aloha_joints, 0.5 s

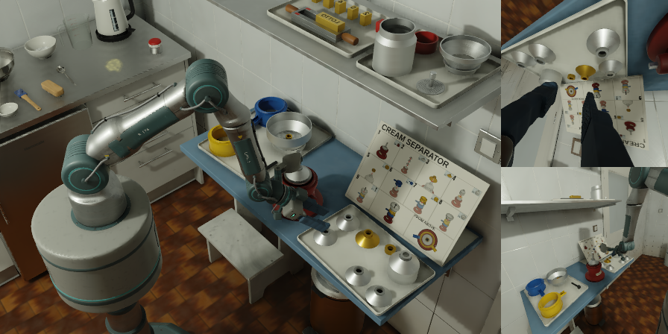R joints 22 52 115 0 -41 9, 649 -248 153, 74 -30 -60, 45 88 12, 45. Torso joints 368. Base. Camera -69 -1250 1449, 32 67 -67, 89 -46 -4
[0.381, 0.912, 2.012, -0.001, -0.714, 0.152, 0.50, 0.368, 0.000, 0.000, 0.000]

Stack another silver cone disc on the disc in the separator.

[0.518, 1.044, 1.788, 0.016, -0.621, 0.139, 0.50, 0.368, 0.000, 0.000, 0.000]
